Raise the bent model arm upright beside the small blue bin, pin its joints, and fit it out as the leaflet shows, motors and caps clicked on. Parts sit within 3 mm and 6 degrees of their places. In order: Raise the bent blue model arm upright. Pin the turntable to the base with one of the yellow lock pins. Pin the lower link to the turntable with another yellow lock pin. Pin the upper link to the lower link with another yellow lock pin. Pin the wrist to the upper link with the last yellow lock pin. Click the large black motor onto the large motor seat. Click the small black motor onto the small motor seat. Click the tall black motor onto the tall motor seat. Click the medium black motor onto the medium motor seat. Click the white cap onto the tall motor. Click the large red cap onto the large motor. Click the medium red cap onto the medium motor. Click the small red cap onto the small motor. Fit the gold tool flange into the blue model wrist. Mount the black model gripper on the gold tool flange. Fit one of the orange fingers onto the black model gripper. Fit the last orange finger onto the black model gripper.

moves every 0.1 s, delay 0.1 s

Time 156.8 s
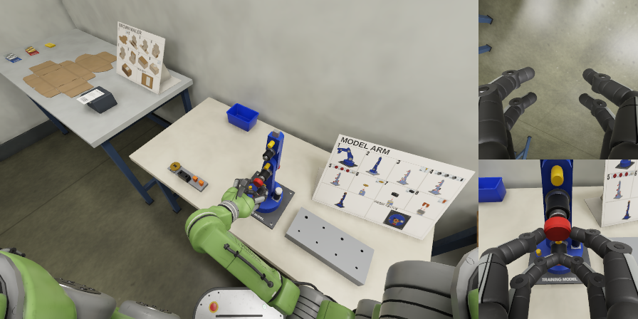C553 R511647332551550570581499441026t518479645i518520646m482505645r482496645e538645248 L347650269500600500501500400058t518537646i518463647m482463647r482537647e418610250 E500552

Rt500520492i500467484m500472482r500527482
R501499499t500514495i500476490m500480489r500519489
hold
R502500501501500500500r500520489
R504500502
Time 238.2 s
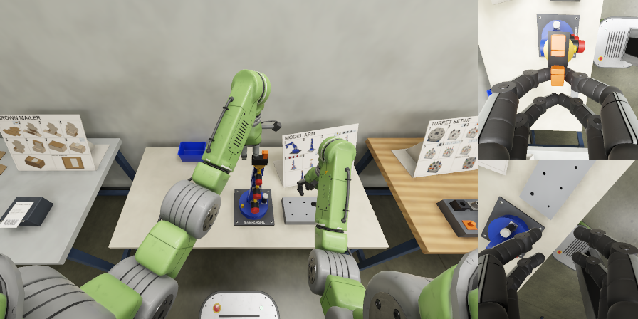C553 R565673339500600499563500422039t518473646i518527647m482526647r482473646e551636268 L506634359503600502499502400008t518510646i518487646m482495645r482505645e472600293 E500552

L499505499500501501500e500499500
Re500500501 L499504499e500496499
hold
hold
L499502499
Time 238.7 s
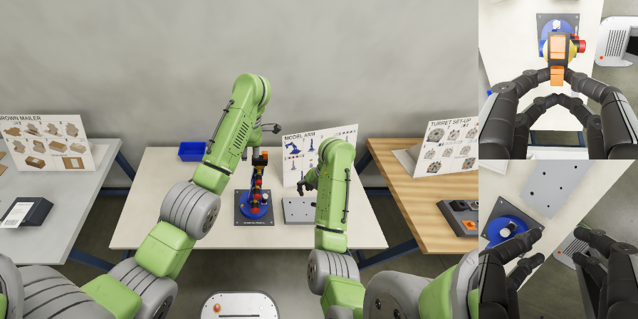C553 R565673339500600499563500422039t518473646i518527647m482526647r482473646e551637268 L506636359502600502499502400007t518510646i518487646m482495645r482505645e472600292 E500552

hold
Lt500484492i500525488m500522487r500478487
Lt500494498i500509497m500508497r500492497
L499501499t500501500i500499500m500499500r500501500
Lt500501500i500499500m500499500r500501500
Lt500502500i500499500m500499500r500501500
Lt500502500i500498500m500498500r500502500
Lt500505500i500495500m500493500r500507500
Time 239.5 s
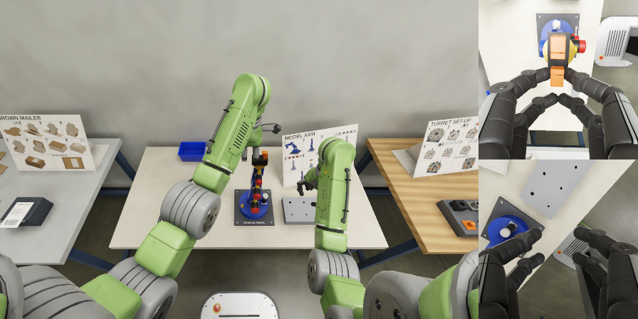C553 R565673339500600499563500422039t518473646i518527647m482526647r482473646e551637268 L506637359502600502499502400012t518513647i518484647m482493646r482507646e472600293 E500552

Lt500509500i500491500m500488500r500512500
Lt500506500i500494500m500489500
Li500498500m500492501r500508501
Li500502500
Li500502500
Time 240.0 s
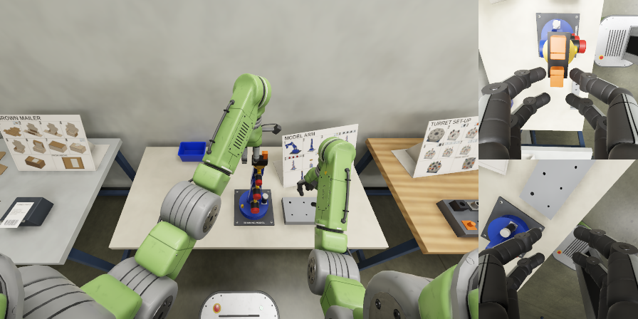C553 R565673339500600499563500422039t518473646i518527647m482526647r482473646e551637268 L506637359502600502499502400028t518521647i518477647m482481646r482519646e473600292 E500552

Lm500499500r500501500
L499497498
L498489498
L496481498
L483481498500500501500
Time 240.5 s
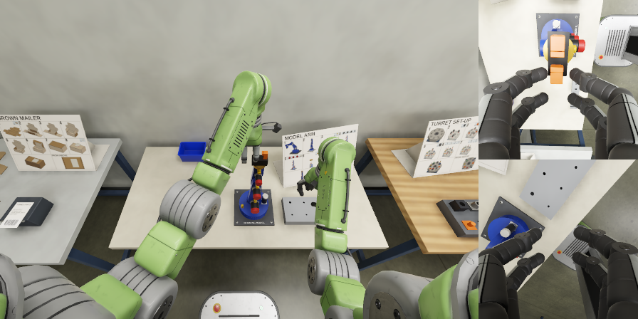C553 R565673339500600499563500422039t518473646i518527647m482526647r482473646e551637268 L506634359502600502498502400026t518521647i518479647m482479647r482521647e472599292 E500552

L467487497499500502500
L453499498498499502500
L445510499498499501500
L442519500
L445521501
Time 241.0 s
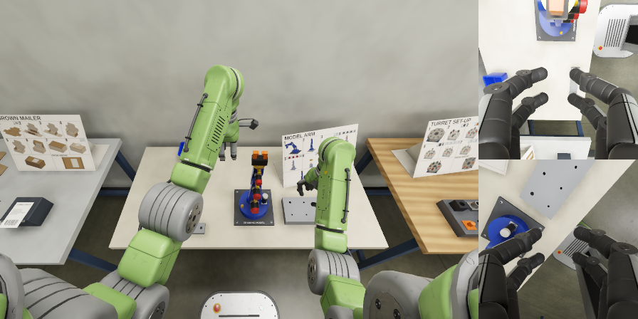C553 R565673339500600499563500422039t518473646i518527647m482526647r482473646e551637268 L486633359500600500499500400026t518521647i518479647m482479647r482521647e464596290 E500552

L455519501
L467514500
L482508499
hold
hold
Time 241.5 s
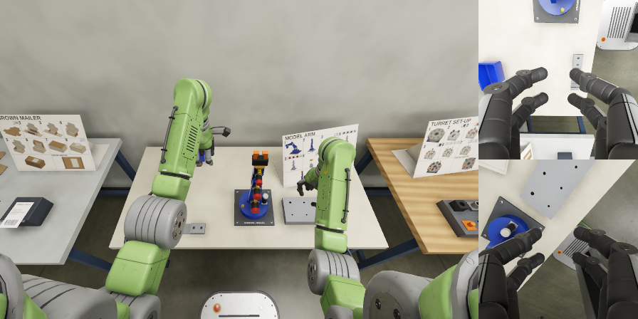C553 R565673339500600499563500422039t518473646i518527647m482526647r482473646e551637268 L468641359500600500499500400026t518521647i518479647m482479647r482521647e456603287 E500552

L500499499
R500498499 L499498499
hold
hold
hold
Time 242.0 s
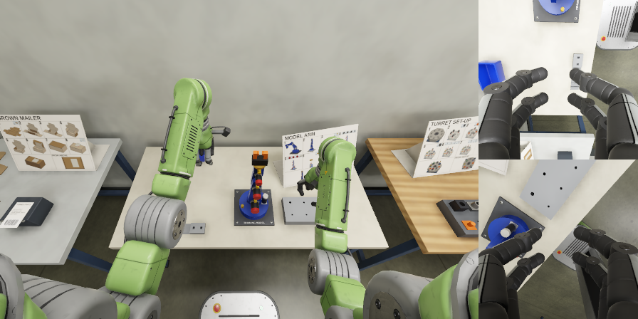C553 R565673339500600499563500422039t518473646i518527647m482526647r482473646e551636268 L468640359500600500499500400026t518521647i518479647m482479647r482521647e455602287 E500552

hold
hold
hold
hold
hold
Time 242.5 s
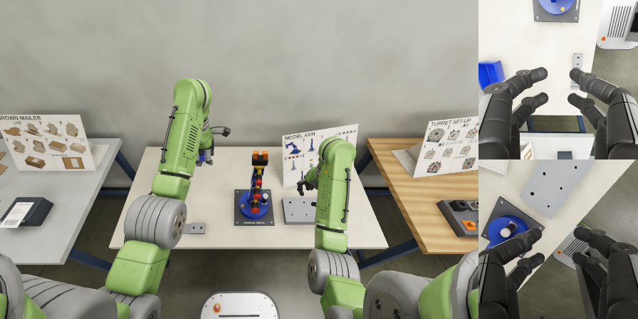C553 R565673339500600499563500422039t518473646i518527647m482526647r482473646e551636268 L468640359500600500499500400026t518521647i518479647m482479647r482521647e455602287 E500552

hold
hold
hold
hold
hold
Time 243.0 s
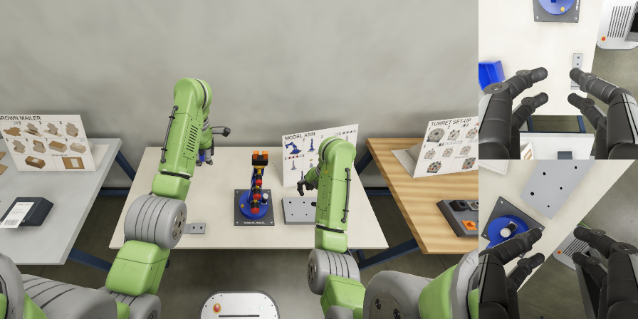C553 R565673339500600499563500422039t518473646i518527647m482526647r482473646e551636268 L468640359500600500499500400026t518521647i518479647m482479647r482521647e455602287 E500552

done
